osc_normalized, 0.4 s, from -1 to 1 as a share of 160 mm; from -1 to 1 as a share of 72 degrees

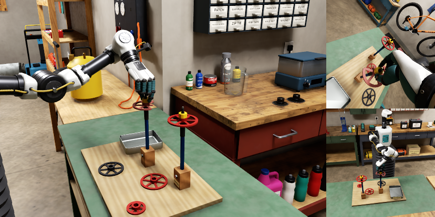R 655 -240 301, 0 1 -100, 16 -99 -1, 11, tips 16 28 124, 16 65 125, 6 44 70, -10 40 62, -21 40 56. Base. Camera 129 -1136 650, 52 78 -35, 83 -56 -1

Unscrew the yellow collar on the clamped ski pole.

[0.002, -0.001, 0.003, 0.001, 0.001, 0.482, 1.00, 0.000, 0.000, 0.000, 0.000, 0.000, 0.000, 0.001, 0.001, -0.019, 0.001, 0.002, -0.023, -0.005, 0.001, -0.013, 0.000, 0.000, 0.000]
